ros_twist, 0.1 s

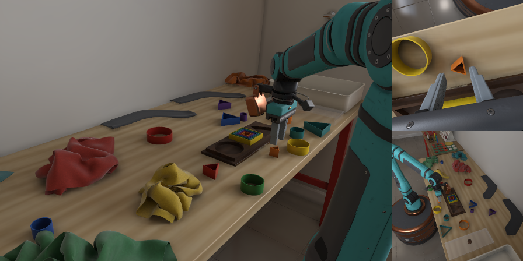R 207 -409 59, 0 0 -100, 34 94 0, 39. Camera 161 527 462, 29 -87 -39, -94 -33 3

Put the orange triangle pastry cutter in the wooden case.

twist: {linear: {x: 0.000, y: -0.002, z: -0.032}, angular: {x: 0.00, y: 0.00, z: 0.00}}
gripper: {position: 0.039}
